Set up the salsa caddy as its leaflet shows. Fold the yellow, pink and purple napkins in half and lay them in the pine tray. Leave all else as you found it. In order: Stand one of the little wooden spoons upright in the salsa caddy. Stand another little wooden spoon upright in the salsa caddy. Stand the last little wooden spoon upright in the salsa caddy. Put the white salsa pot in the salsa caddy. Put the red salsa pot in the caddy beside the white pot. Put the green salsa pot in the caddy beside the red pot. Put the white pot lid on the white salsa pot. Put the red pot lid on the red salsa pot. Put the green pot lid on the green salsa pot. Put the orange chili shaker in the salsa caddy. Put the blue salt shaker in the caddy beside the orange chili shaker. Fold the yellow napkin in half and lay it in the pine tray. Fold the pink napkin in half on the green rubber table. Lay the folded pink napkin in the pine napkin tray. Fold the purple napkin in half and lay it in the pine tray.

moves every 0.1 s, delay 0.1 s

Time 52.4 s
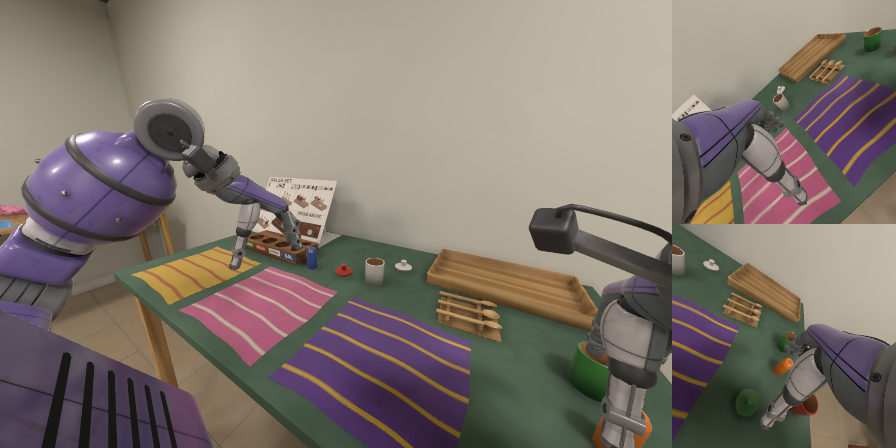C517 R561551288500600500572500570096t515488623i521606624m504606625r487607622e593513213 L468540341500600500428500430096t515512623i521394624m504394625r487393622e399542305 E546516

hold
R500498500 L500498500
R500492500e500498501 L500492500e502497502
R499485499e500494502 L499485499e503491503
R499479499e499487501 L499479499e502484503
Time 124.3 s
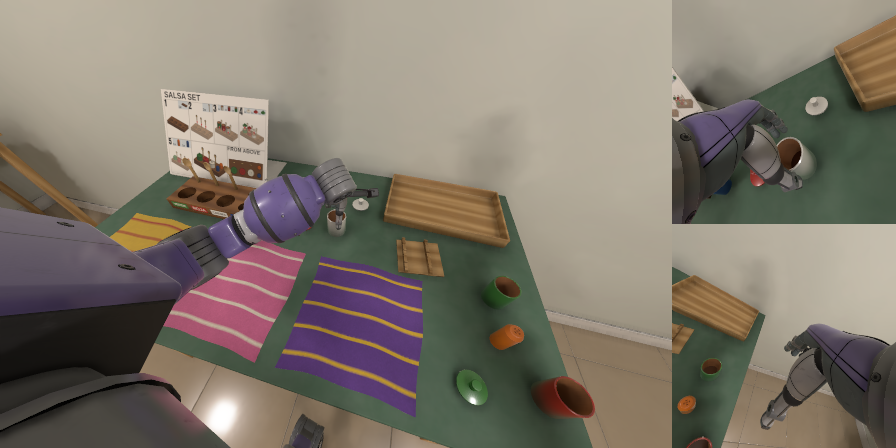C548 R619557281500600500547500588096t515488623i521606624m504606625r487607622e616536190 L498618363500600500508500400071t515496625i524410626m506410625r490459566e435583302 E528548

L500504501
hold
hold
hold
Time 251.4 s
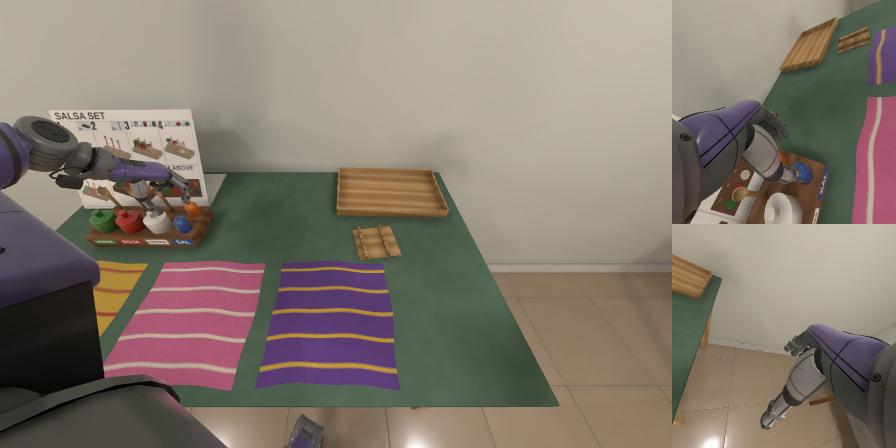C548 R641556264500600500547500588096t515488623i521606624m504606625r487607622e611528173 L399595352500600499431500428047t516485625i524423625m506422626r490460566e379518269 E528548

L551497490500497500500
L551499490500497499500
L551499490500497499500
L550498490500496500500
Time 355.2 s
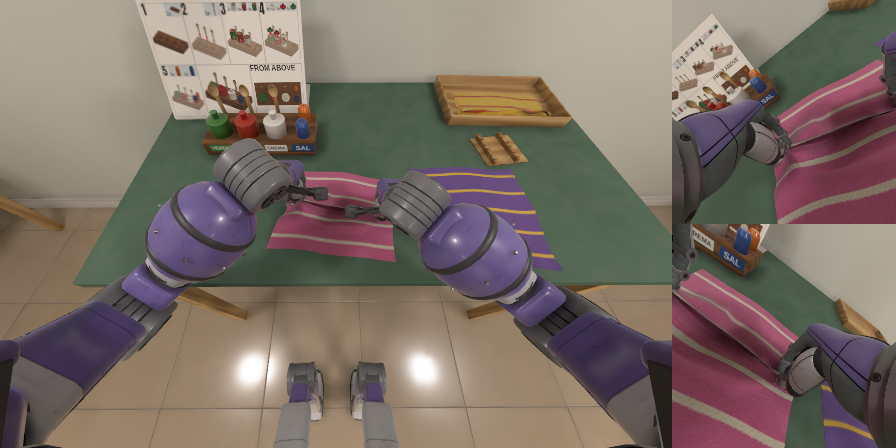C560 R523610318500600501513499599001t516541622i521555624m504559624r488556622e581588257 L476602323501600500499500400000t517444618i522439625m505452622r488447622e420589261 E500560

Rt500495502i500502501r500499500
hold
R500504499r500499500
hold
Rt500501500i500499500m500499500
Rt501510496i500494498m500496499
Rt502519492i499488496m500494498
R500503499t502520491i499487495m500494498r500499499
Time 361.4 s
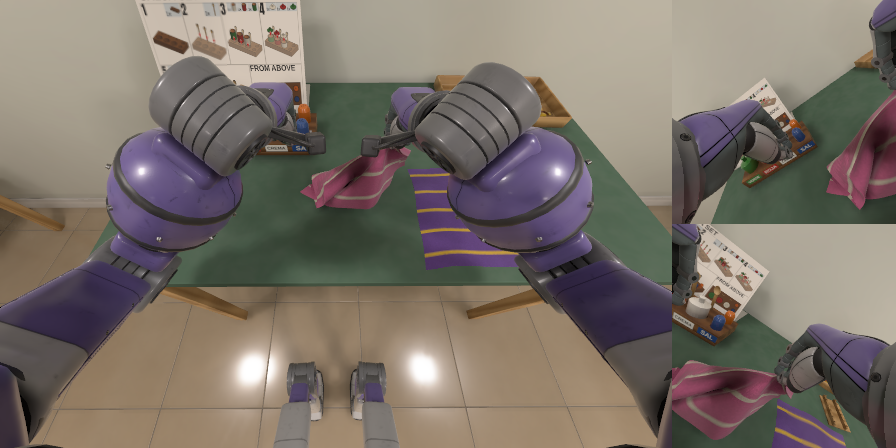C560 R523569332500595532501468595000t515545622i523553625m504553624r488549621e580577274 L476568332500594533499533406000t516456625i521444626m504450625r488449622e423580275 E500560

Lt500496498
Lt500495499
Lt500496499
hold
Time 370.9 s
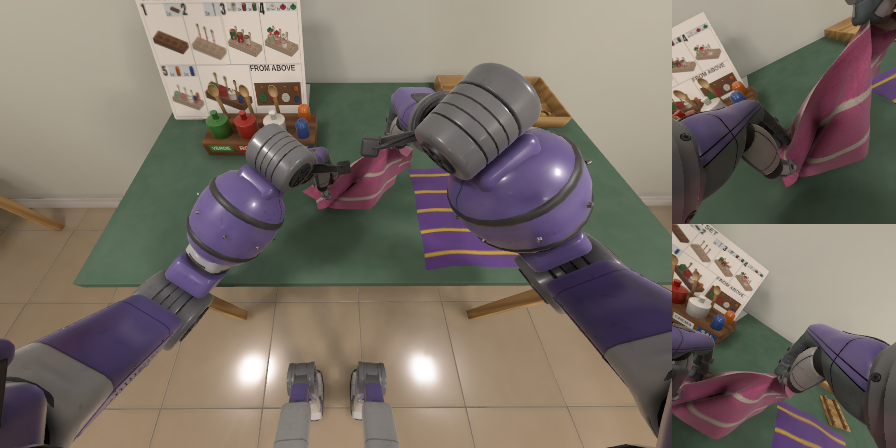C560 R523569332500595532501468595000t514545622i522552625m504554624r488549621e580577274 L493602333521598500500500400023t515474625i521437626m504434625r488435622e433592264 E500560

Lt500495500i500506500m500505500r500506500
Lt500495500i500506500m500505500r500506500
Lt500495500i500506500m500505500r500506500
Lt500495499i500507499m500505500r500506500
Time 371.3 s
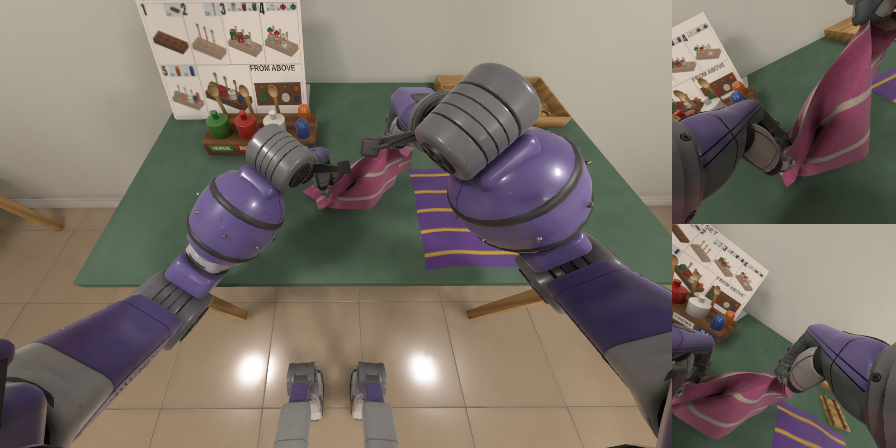C560 R523569332500595532501468595000t514545622i522552625m504554624r488549621e580577274 L493602333521598500500500400012t515469625i521443626m504440625r488442622e433592264 E500560

Lt500494500i500507499m500505500r500506500
Li500506499m500505500r500506500
Lt500495500m500505500r500506499
Lt500493500m500505500
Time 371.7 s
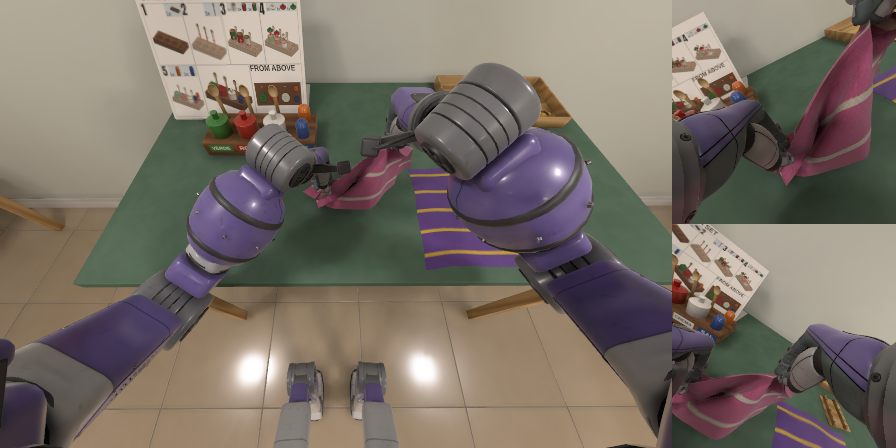C560 R523569332500595532501468595000t514545622i522552625m504554624r488549621e580577274 L493602333521598500500500400000t515464625i522450626m504447625r488450622e433592264 E500560

Lt500492499m500505500
Li499502499m500502500
Lt501485495i498509497m500503498
Lt502475489i498516493m501506496
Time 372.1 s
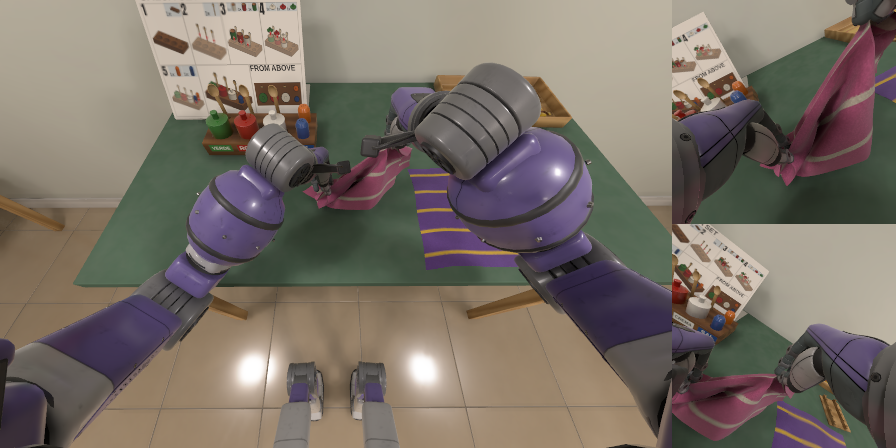C560 R523569332500595532501468595000t514545622i522552625m504554624r488549621e580577274 L493602333521598500500500400000t515462626i522448626m504451626r488453621e433591264 E500560

Lt504468484i497521490m501508495
Lt504468485
Li495519491
hold
hold
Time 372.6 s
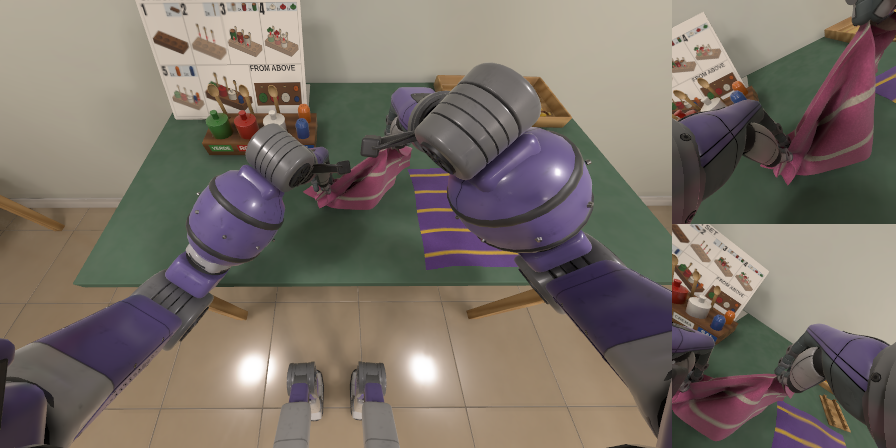C560 R523569332500595532501468595000t514545622i522552625m504554624r488549621e580577274 L493602333521598500500500400000t514459625i522448626m504451625r488453621e433591264 E500560

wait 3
L499498500501500500500
L498496500e495498502
L496494500502500501500
L496492500502500501500
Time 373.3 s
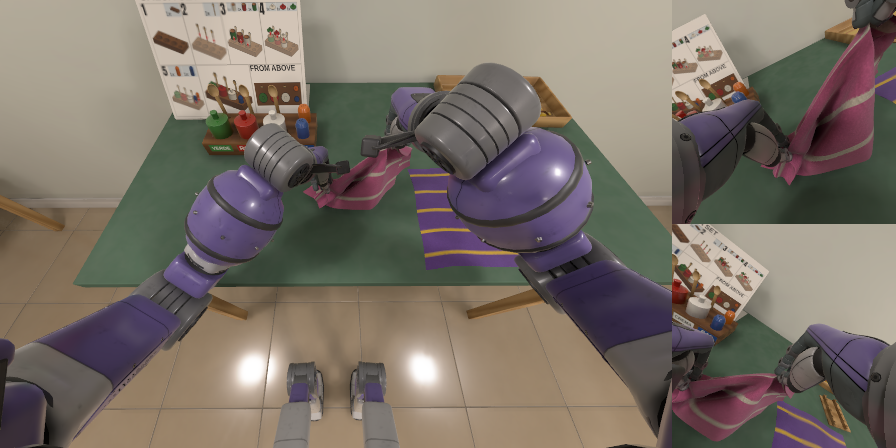C560 R523569332500595532501468595000t514545622i522552625m504554624r488549621e580577274 L492601333520598501500501400000t514459625i521448626m504450625r488453621e431591264 E500560

L496491500502500501500
L495491500502500501500
L495492499502500500500
L495492499502500500500
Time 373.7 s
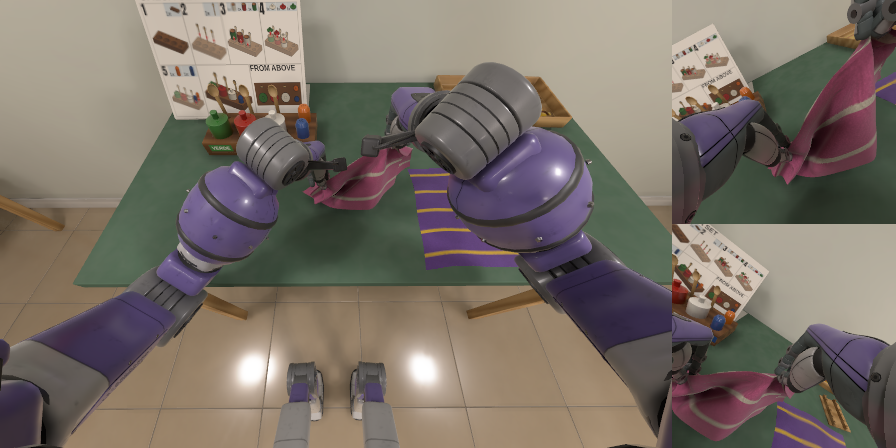C560 R523569332500595532501468595000t514545622i522552625m504554624r488549621e580577274 L490597333519598504500504400000t514459625i521448626m504450625r488453621e431590265 E500560

L495492500502500501500
L496491500502500501500
L496491500502501501500
L496491499502501501500
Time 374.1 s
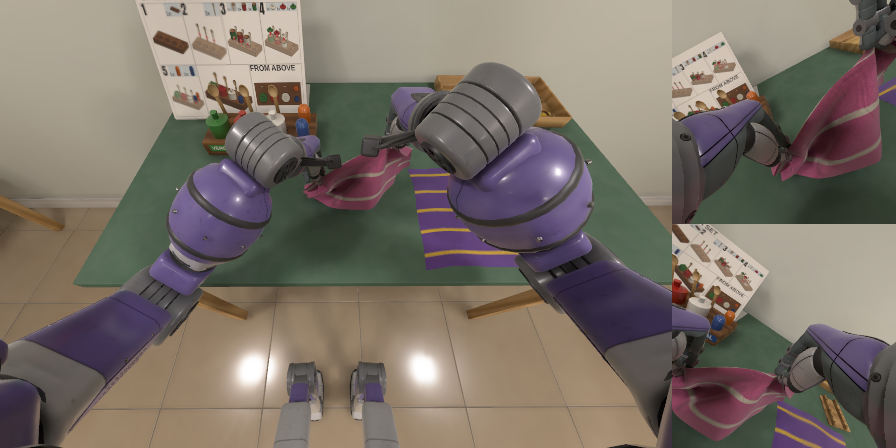C560 R523569332500595532501468595000t514545622i522552625m504554624r488549621e580577274 L488593333518598508500508400000t514459625i521448626m504450625r488453621e429589265 E500560

L496492499502500501500
L496492500503500501500
L496491500503500501500
L496490500503500501500
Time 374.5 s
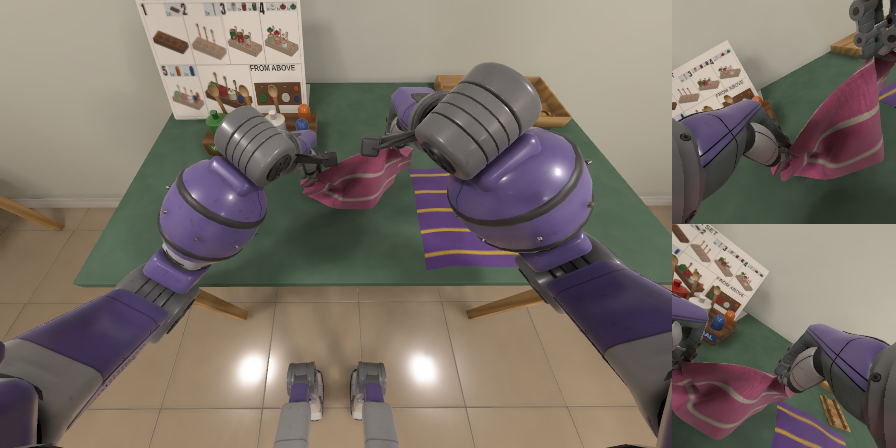C560 R523569332500595532501468595000t514545622i522552625m504554624r488549621e580577274 L486590332517598511499511401000t514459625i521448626m504450625r488453621e428589266 E500560

L496491499503500501500
L496491499503500501500
L496491499502500501500
L496491500502500501500
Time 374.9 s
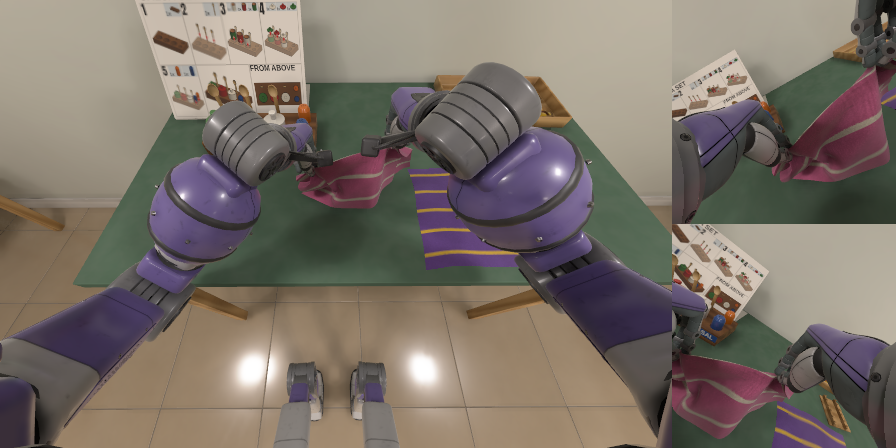C560 R523569332500595532501468595000t514545622i522552625m504554624r488549621e580577274 L484586332515598516499516401000t514459625i521448626m504450625r488453621e426588267 E500560

L497492500503500501500
L497491499503500501500
L497491499502500501500
L497490499503500501500
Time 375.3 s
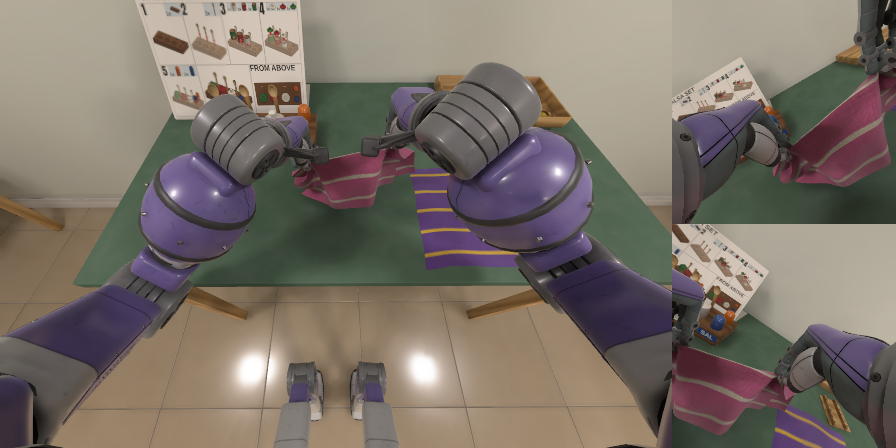C560 R523569332500595532501468595000t514545622i522552625m504554624r488549621e580577274 L483582332514597519498519402000t514459625i521448626m504450625r488453621e426587267 E500560

L497491499503499502500
L497491499503499502500
L498491500503500501500
L498491500503500501500
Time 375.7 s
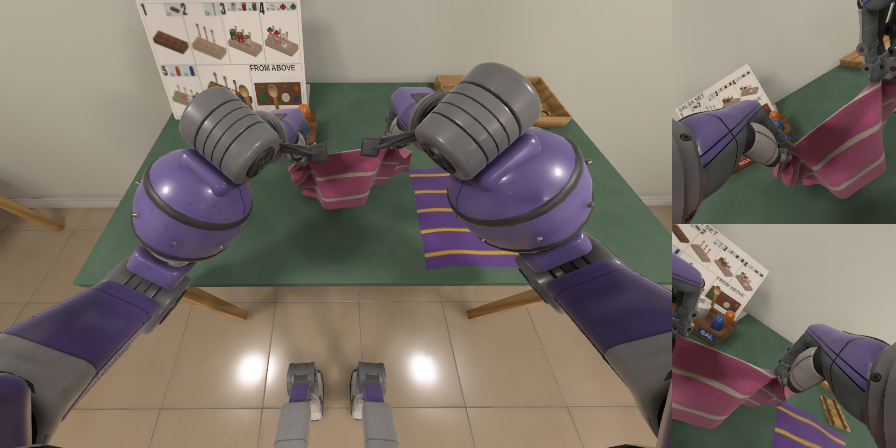C560 R523569332500595532501468595000t514545622i522552625m504554624r488549621e580577274 L481578332512596524499524403000t514459625i521448626m504450625r488453621e425586269 E500560

L498490499503500501500
L499490499502500501500
L499490499503500501500
Rt505521490 L499491499503499501500
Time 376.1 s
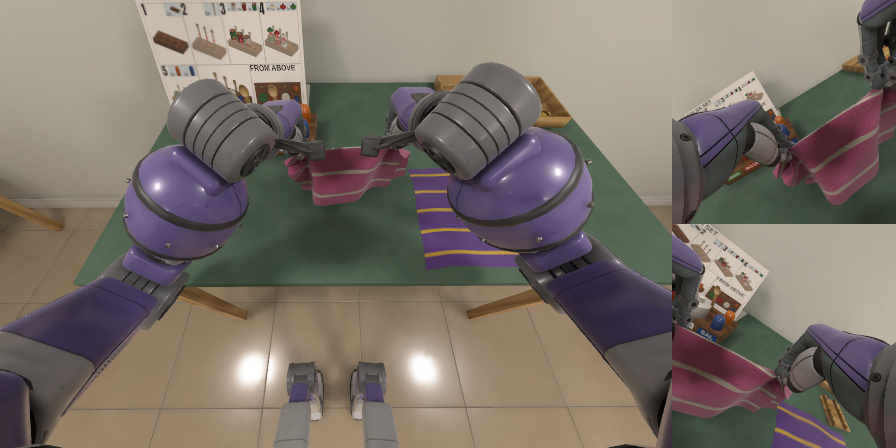C560 R523569332500595532501468595000t514545622i522552625m504554624r488549621e580577274 L481573332510596528498528404000t514459625i521448626m504450625r488453621e425585270 E500560

L498491499503499501500e497495505
L498491500503500501500
Ri498485493m501494497 L498492500502500501500
L499495500501500501500
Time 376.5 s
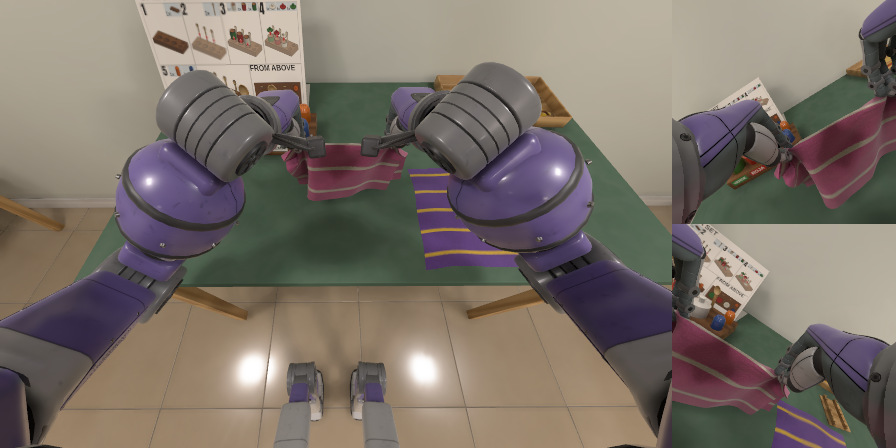C560 R523569332500595532501468595000t514546622i522552625m504554624r488549621e580577274 L480570332509594532499532405000t514459625i521448626m504450625r488453621e424583272 E500560

L500497500
Rt503515492i495493497m500493497r500499500
hold
Ri496492496
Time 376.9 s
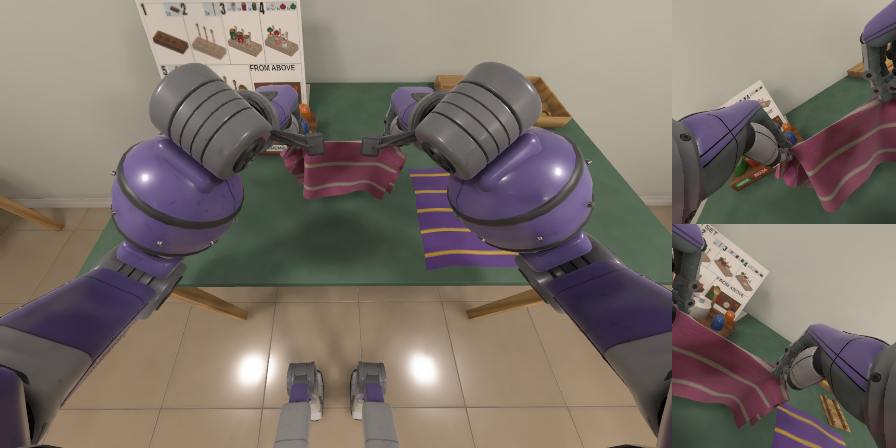C560 R523569332500595532501468595000t515552620i524546623m504555625r488549621e580577274 L480568332508594533498533406000t514459625i521448626m504450625r488453621e424583273 E500560

Ri499489495
Rm502492497
hold
Ri496493496
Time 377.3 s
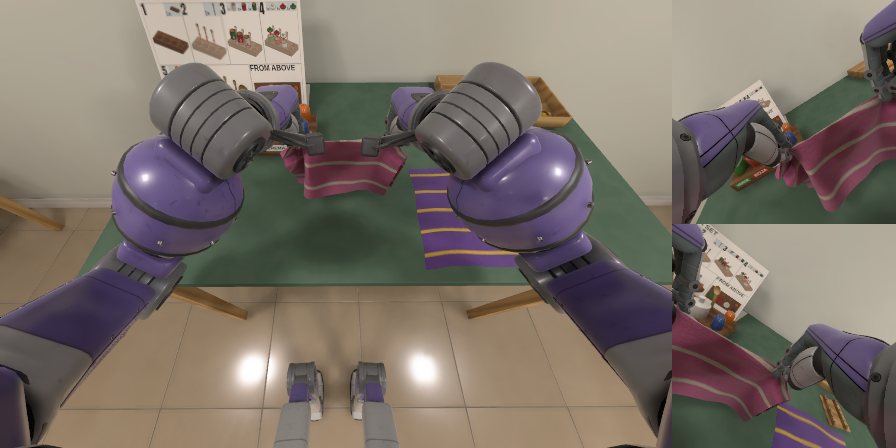C560 R523569332500595532501468595000t514553619i524545623m503555625r488548621e580577274 L480568332508594533498533406000t514459625i521448626m504450625r488453621e424583273 E500560

hold
hold
Ri497491495
hold
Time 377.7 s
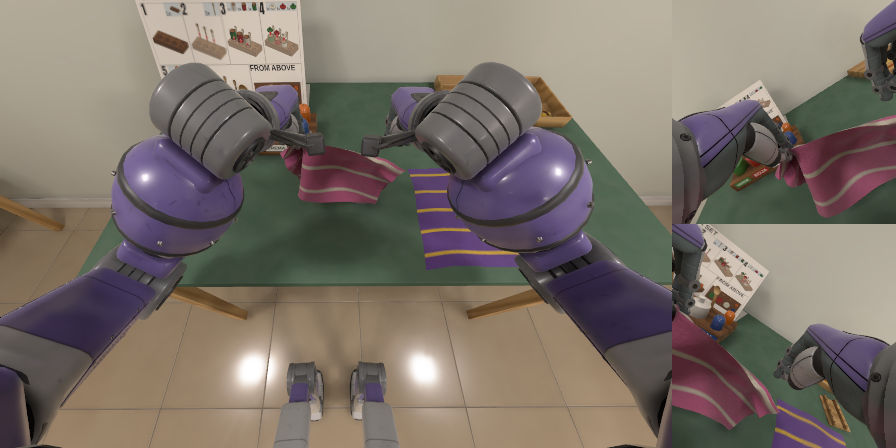C560 R523569332500595532501468595000t514554619i522546623m504553625r488548621e580577274 L480568332508594533498533406000t514459625i521448626m504450625r488453621e424583273 E500560

hold
Rr500503500
Rt506514493
Rr500502500
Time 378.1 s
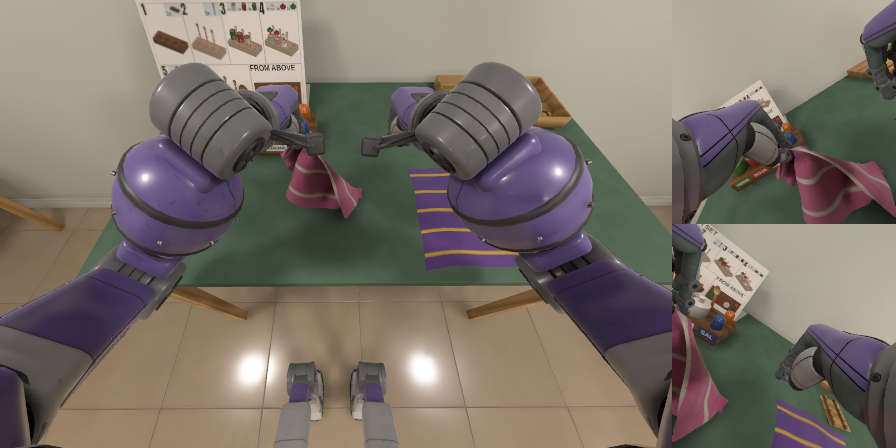C560 R523569332500595532501468595000t511552619i519546622m504555625r488550621e580577274 L480568332508594533498533406000t514459625i521448626m504450625r488453621e424583273 E500560

Rt506510495i501493498m501493497
Rt504502498i502498500m500495498
Rt502494501i502503502m500498499
Rt501491502i501505502m500500501
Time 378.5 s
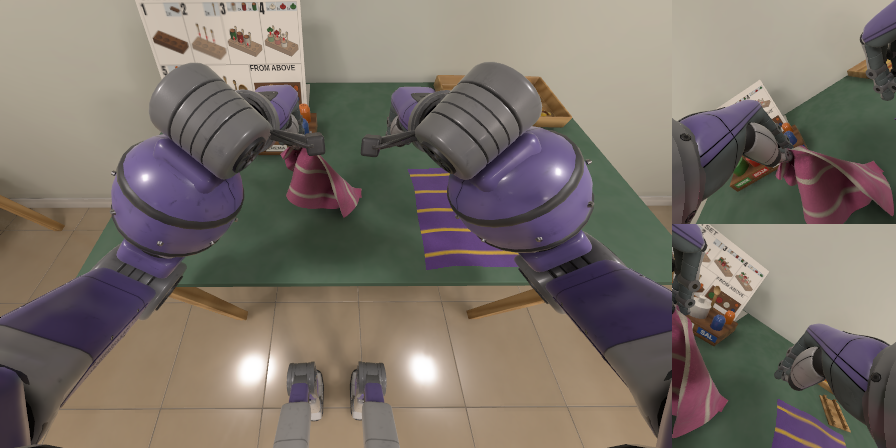C560 R523569332500595532501468595000t513552619i522546623m503554625r488551621e580577274 L480568332508594533498533406000t514459625i521448626m504450625r488453621e424583273 E500560

Rt500492502i502505502
Rt500492502i502505502
hold
Rt500493502
